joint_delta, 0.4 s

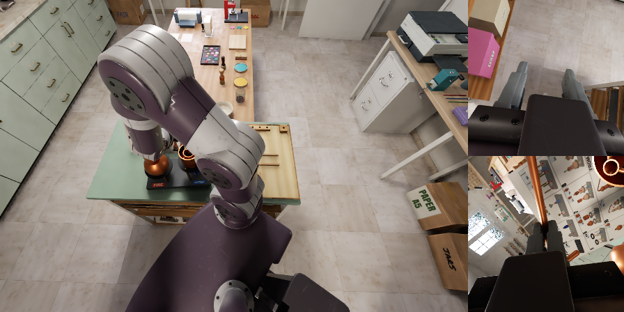R joints -8 6 27 129 78 -48 88, 406 -305 336, 45 -68 -59, -2 65 -76, 9. L joints 35 4 47 127 0 -42 1, 354 393 244, 58 40 -71, 58 -82 1, 52. Torso joints 837. Base. Head -55 60. Camera -21 -54 877, 28 -41 -86, -82 -57 0

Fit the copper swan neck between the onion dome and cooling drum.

R296560522440598299584491 L500500500500499500501500 B500500500
